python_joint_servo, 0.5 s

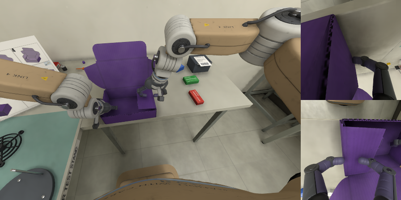R joints 104 12 -96 93 -72 -1 83, 451 -61 873, 23 21 -95, 0 98 21, 31, tips 0 -23 126, 0 24 129. L joints 105 14 -120 114 -66 -37 88, 468 161 810, 60 0 -80, 14 98 11, 6, tips 0 9 129, 0 -13 130. Torso joints 409. Base. Head -9 50. Camera 106 -11 1273, 63 -10 -77, -15 -99 0
right.servo_j([1.813, 0.214, -1.673, 1.628, -1.256, -0.022, 1.452])
right.gripper.move(0.031)
right.move_thumb(0.000, -0.023, 0.126)
right.move_index(0.000, 0.024, 0.129)
left.servo_j([1.830, 0.249, -2.099, 1.992, -1.149, -0.640, 1.539])
left.gripper.move(0.006)
left.move_thumb(0.000, 0.009, 0.129)
left.move_index(0.000, -0.013, 0.130)
torso.move(0.409)
base.move(0.000, 0.000, 0.000)
head.move(-0.150, 0.881)

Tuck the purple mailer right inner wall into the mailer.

right.servo_j([1.791, 0.179, -1.692, 1.597, -1.248, -0.037, 1.451])
right.gripper.move(0.068)
right.move_thumb(0.000, -0.042, 0.133)
right.move_index(0.000, 0.042, 0.132)
left.servo_j([1.826, 0.242, -2.103, 1.990, -1.151, -0.650, 1.541])
left.gripper.move(0.000)
left.move_thumb(0.000, 0.000, 0.123)
left.move_index(0.000, 0.003, 0.120)
head.move(-0.148, 0.880)
